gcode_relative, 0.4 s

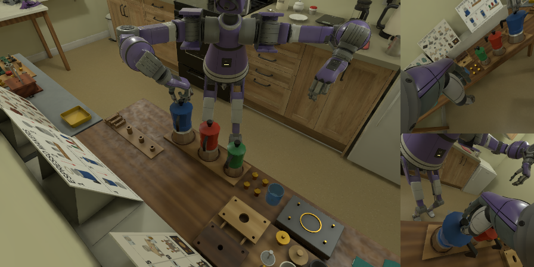R 451 -185 234, -4 1 -100, -43 90 2, 20, tips 15 29 125, 24 63 126, 6 64 125, -10 41 66. L 459 340 304, 0 0 -100, -77 64 0, 34, tips 15 -22 124, 24 -71 125, 6 -72 126, -10 -40 66. Base. Camera 1257 -23 832, -71 -7 -70, -10 100 0

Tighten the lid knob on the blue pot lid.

T1 G91 G1 X0.5 Y-0.3 Z-3.1 A-0.4 B-0.3 C-19.3 S2.5
T1 M100 (thumb) 0.7 8.8 -3.2
T1 M100 (index) -1.4 -3.6 -1.7
T1 M100 (middle) 0.0 -2.4 -1.6
T2 G91 G1 X0.0 Y0.0 Z0.0 A0.0 B0.0 C0.0 S34.7
